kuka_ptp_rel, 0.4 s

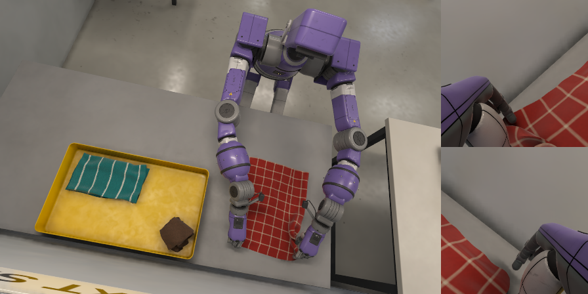R joints 114 7 -77 35 51 -39 31, 816 -64 826, 26 3 -96, 96 13 27, 25, tips 15 19 124, 15 75 125, 6 43 74, -10 40 66. L joints 113 23 -74 42 69 -37 7, 809 178 826, 25 -6 -97, -94 22 -26, 25, tips 15 -19 124, 15 -75 126, 7 -44 72, -10 -40 66. Torso joints 291. Base. Camera 888 -240 1882, -38 4 -93, -20 97 12

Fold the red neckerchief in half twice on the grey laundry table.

R: PTP_REL {A1 -1.45, A2 -1.39, A3 -0.17, A4 -4.97, A5 -6.80, A6 11.31, A7 4.20}
R: GRIP(24.1)
R: SET_thumb({thumb_x -0.3, thumb_y 1.2, thumb_z -0.3})
R: SET_index({index_x 0.0, index_y -1.2, index_z 0.0})
L: PTP_REL {A1 -2.36, A2 -1.40, A3 3.14, A4 -5.02, A5 2.17, A6 10.93, A7 -6.87}
L: GRIP(25.0)
